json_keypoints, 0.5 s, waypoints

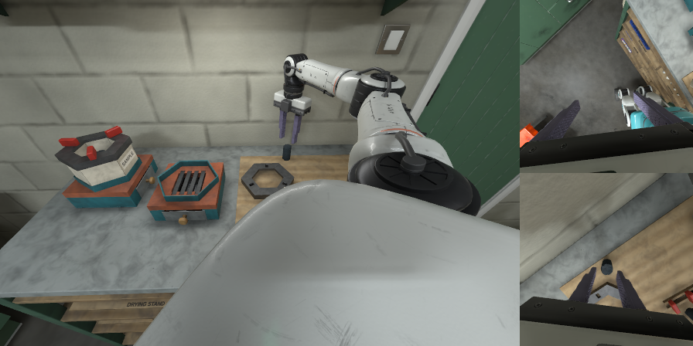R 331 -731 935, 0 0 -100, -97 24 0, 48. L 348 311 1255, 0 0 -100, 0 -100 0, 128. Base. Head -62 41. Camera 109 -74 1348, 35 -66 -66, -88 -47 0
{"right": {"points": [330.7, -730.8, 1055.1, 364.2, -739.6, 935.3, 298.1, -722.9, 935.0]}, "left": {"points": [347.8, 310.7, 1375.2, 347.9, 236.6, 1255.2, 347.8, 384.6, 1255.2]}, "base": [0.0, 0.0, 0.000], "head": [-1.083, 0.721]}

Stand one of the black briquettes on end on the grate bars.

{"right": {"points": [329.1, -730.5, 1000.9, 362.4, -739.5, 881.1, 296.4, -722.4, 880.8]}, "left": {"points": [347.9, 310.6, 1375.2, 347.9, 236.6, 1255.2, 347.9, 384.6, 1255.2]}}
